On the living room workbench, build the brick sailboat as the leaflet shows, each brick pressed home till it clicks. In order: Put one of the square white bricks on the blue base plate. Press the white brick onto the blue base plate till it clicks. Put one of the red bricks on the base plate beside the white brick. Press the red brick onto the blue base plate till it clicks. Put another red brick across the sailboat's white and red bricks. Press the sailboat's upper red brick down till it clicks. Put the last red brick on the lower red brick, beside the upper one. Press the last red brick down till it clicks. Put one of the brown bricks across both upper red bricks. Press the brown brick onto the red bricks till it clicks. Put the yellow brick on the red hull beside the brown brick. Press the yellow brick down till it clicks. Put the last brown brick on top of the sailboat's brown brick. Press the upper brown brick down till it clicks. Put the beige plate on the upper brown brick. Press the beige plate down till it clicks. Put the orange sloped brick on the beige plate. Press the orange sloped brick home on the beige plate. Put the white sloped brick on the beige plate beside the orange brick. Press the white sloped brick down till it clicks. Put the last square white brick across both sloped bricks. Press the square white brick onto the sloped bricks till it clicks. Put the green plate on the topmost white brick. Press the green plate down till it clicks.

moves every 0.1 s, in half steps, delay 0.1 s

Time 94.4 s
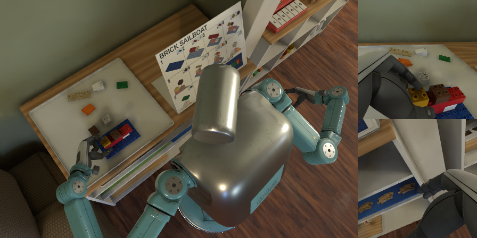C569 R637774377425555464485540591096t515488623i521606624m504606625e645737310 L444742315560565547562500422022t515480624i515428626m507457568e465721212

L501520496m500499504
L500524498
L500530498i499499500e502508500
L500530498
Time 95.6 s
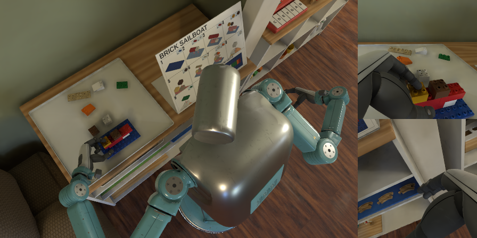C569 R637774377425555464485540591096t515488623i521606624m504606625e645737310 L445744314559565548562501422022t515479624i515428625m507456573e468722210

hold
L500506498i497496500
L500496498i497496500
L496482501
L492464503m499500501
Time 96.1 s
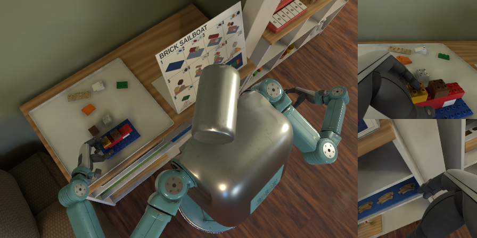C569 R637774377425555464485540591096t515488623i521606624m504606625e645737310 L445743314560565547562500421023t515479624i514425625m507456573e467722211

L476454512500498500500i501502500
L449452525
L425472537500496498500
L412504543500496498500i501502500
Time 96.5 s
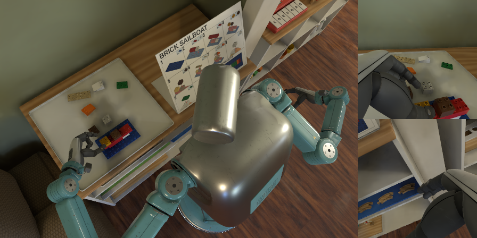C569 R637774377425555464485540591096t515488623i521606624m504606625e645737310 L437734318559565548563500422023t515479624i515426626m506456574e462720214

L418536544500496500500
L434558539502496500500
L457564532
L480556524500496500500
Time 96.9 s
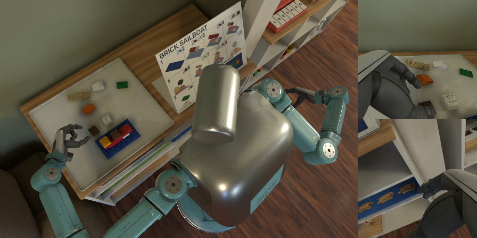C569 R637774377425555464485540591096t515488623i521606624m504606625e645737310 L422742326559564549564499423022t515479624i515427626m506456574e450717224

L494536515
L499516506
hold
hold
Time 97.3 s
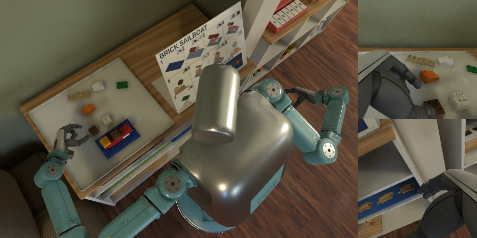C569 R637774377425555464485540591096t515488623i521606624m504606625e645737310 L420748329558564550565499424022t515479624i515427626m506456574e447717227

hold
L509510507
L516522513500500502500
L524532520
L526538522
